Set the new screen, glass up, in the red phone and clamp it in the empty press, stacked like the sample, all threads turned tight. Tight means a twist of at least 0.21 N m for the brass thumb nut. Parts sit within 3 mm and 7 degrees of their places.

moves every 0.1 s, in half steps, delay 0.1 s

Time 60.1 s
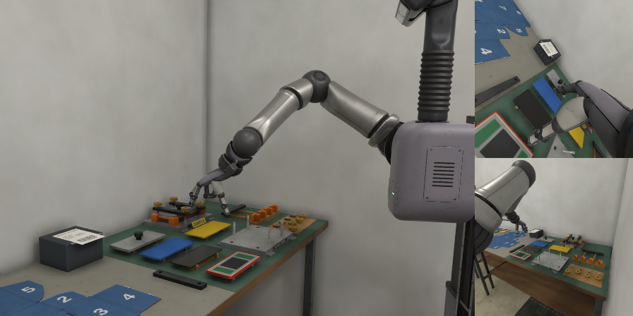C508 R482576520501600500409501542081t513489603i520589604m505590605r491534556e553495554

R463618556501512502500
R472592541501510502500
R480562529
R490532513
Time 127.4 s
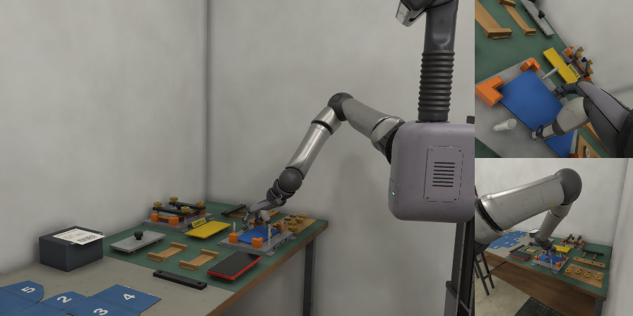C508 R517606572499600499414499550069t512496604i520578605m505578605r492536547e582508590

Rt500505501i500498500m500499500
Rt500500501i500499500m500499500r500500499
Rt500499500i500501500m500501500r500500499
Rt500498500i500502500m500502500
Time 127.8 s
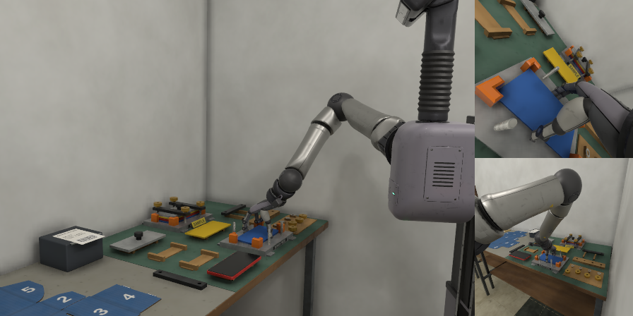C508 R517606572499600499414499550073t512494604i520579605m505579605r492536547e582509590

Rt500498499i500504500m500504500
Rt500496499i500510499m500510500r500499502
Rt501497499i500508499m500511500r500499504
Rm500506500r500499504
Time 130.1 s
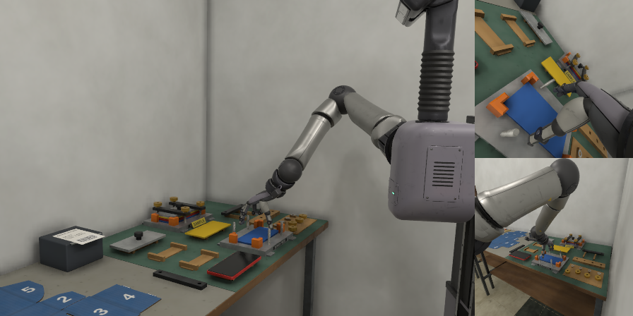C508 R515595564498600500413499550081t513490603i520590604m505590605r492534556e580501586

R460482365501498497500
R457508353
R457526348500496500500
R460534349e396530399
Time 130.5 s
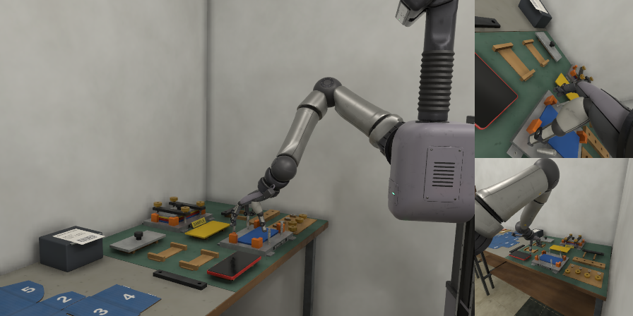C508 R507594541500600501413499549081t513490603i520590604m505590605r492534556e563498571

R462536355500496500500e410538400
R468530374
R477522403
R486514438
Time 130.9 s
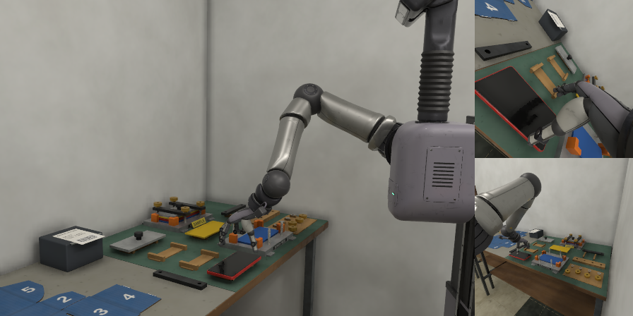C508 R501600519500600501412499547081t513490603i520590604m505590605r492534556e549504555

hold
hold
hold
hold
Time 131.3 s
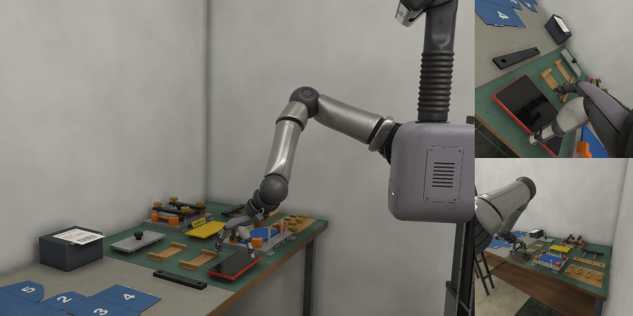C508 R500601515500600501412499547081t513490603i520590604m505590605r492534556e547505552

hold
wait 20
R501506497
R501516497
R501528497
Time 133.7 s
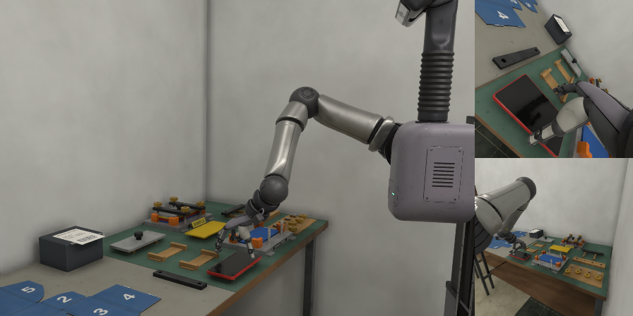C508 R500601515500600500412499547081t513490603i520590604m505590605r492534556e547505552

R501534497
R501532497
R501522497
hold
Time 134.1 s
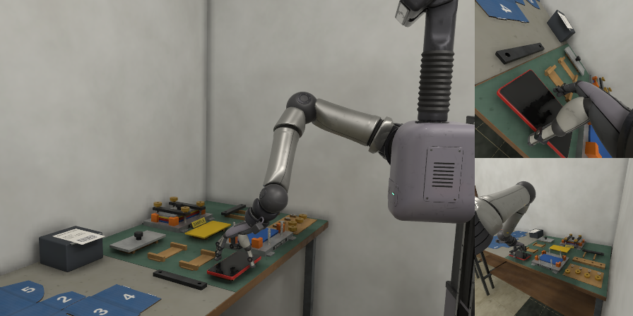C508 R500607515500600501412499547081t513490603i520590604m505590605r492534556e545509551

R502504499
hold
hold
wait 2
Rt500510501i500492501m500494500
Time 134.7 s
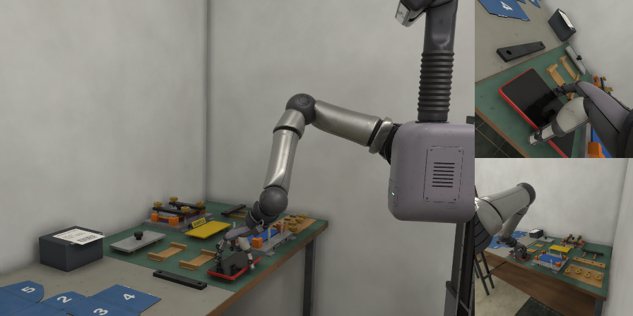C508 R500608515500600501412499547081t513490603i520590604m505590605r492534556e545510551

hold
Ri500493501m500494500
Rt500501500i500499500m500494500
Rm500494500
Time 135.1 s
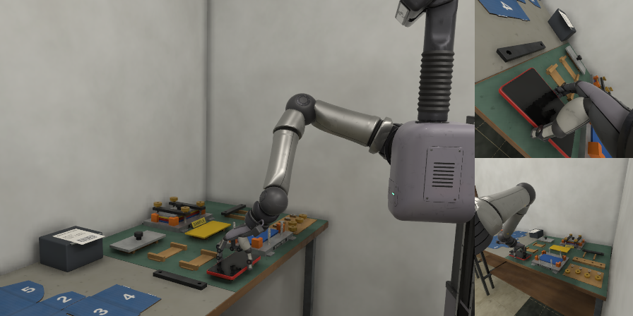C508 R500608515500600501412499547074t513498604i520583605m505584605r492534556e545510551

Rt500509501i500495501m500497501
R501498497t500519501i499491502m500495501r500500498
Rt501529499i499488501m500491500
Ri499487501m500488499r500500497
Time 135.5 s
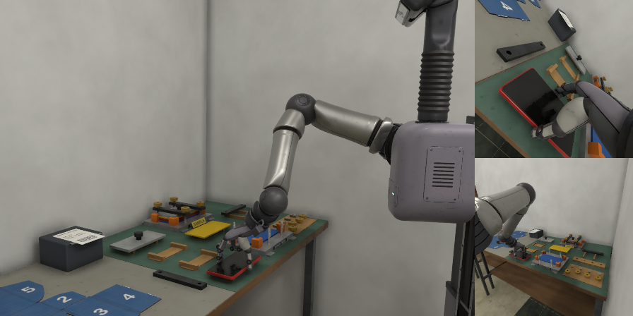C508 R500608515500600501412499547071t513499604i520583605m505583605r492534555e545510551

Ri499486501
Rt501525499r500500498
Rm500488500r500500498
Rr500500498
hold
Rr500500498
R502494499
R503486503
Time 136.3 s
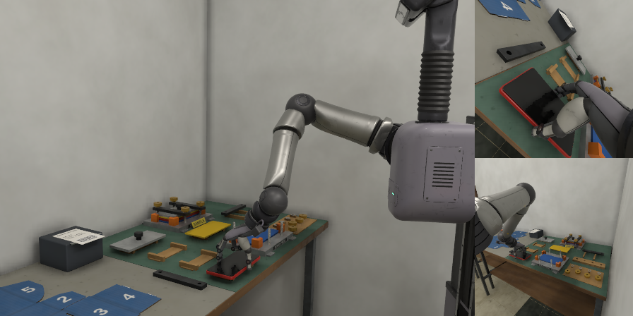C508 R500608515500600500412499547070t513500604i520582605m505583605r492534550e545510550

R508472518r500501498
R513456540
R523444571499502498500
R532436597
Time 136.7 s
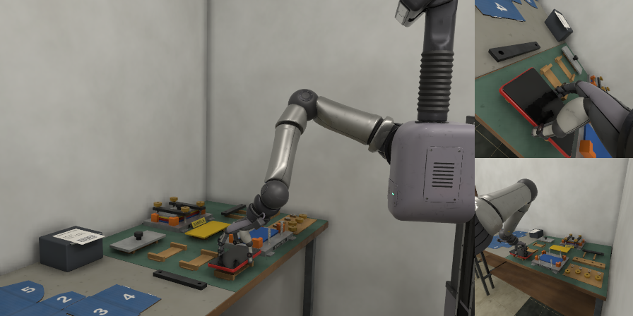C508 R502603519500600501412499547070t513500604i520582605m506583605r492535548e547507553

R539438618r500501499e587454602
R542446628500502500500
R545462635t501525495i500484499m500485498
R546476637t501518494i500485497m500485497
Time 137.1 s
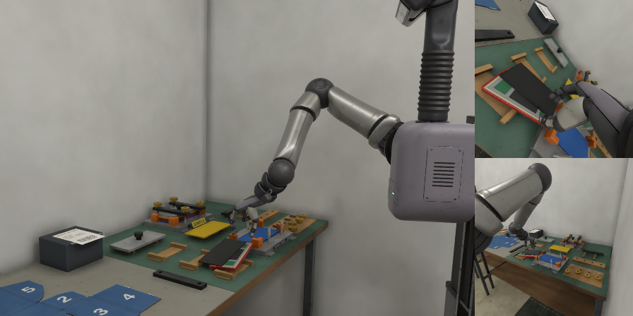C508 R508594540500600500412500548035t514523604i519569606m505571605r492536547e561498569

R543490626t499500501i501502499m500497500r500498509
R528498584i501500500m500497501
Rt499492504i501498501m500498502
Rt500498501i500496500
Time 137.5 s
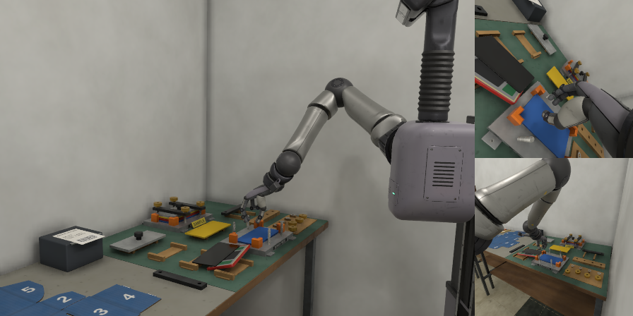C508 R514592559500600500413500548023t513527604i520562605m505561605r492534555e579497583

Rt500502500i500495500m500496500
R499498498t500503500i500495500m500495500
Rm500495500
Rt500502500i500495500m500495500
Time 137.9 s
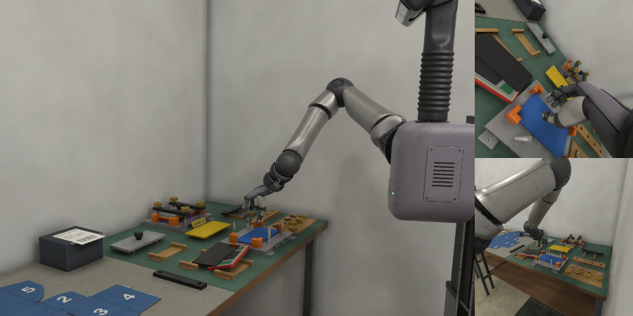C508 R514592559500600500413500549016t513528604i520556605m505557605r492534556e579497583

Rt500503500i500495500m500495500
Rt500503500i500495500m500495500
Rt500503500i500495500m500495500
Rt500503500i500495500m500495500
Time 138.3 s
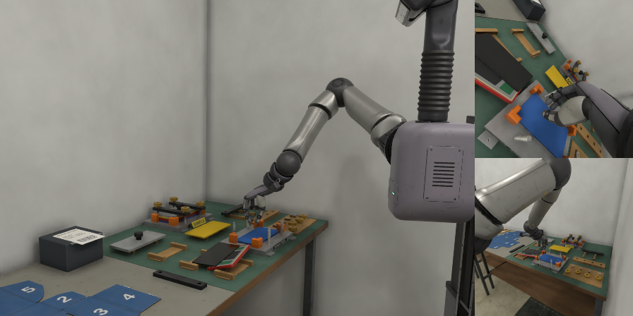C508 R514592559500600500413500549006t513531604i520550605m505550605r492534556e579497583

Rt500503500i500495500m500495500
Rt500503500i500494500m500495500
Rt500493500i500503500m500506500
R498498495t499484500i500516500m500515500
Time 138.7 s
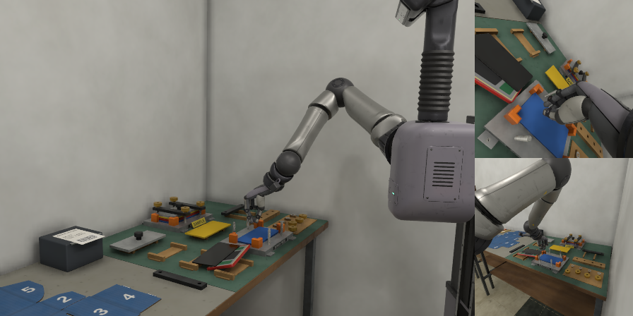C508 R514592559500600500413500549000t513534604i521545606m505545605r492534556e579497583

R494498492t500476500i500521500m500520500
R487498486500498500500t500473500i500522500m500526500
R480500480t500472499i499528499m500527500
R473500473t500478499i499524499m500524500
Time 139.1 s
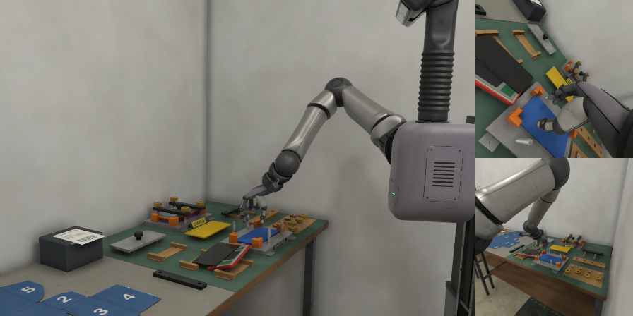C508 R513592558500600500412500548049t513508605i521568606m506570606r492534556e577497582

R465502465500496500500t500486498
R458504460i500506499
R451508454500496500500
R447510449500496500500
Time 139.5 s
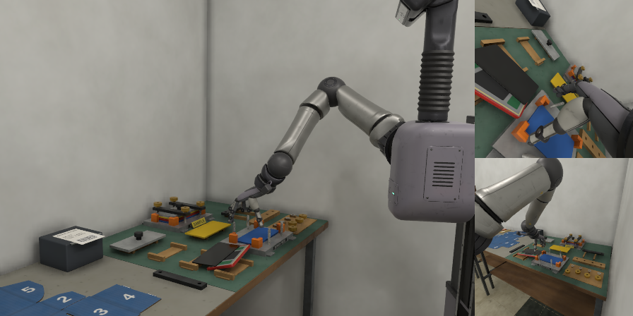C508 R507592553500600500412500547081t513490603i520589604m506589606r492534556e571497578

R446512447498494501500t500499500
R446512447
R447514449499496503500
R451514454501496502500
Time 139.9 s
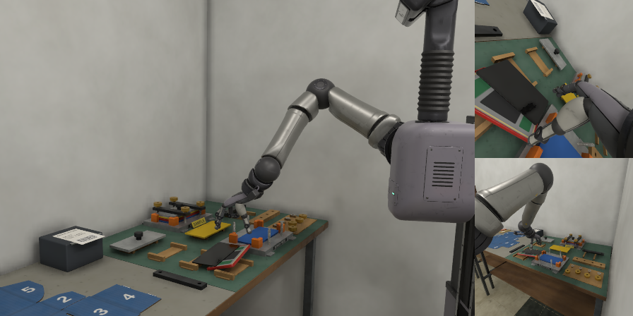C508 R496595543500600500410500544081t513489603i520588605m506589606r492534556e560499568

R457516458501496502500
R464516463500496500500
R471518469
R477516477500498500500
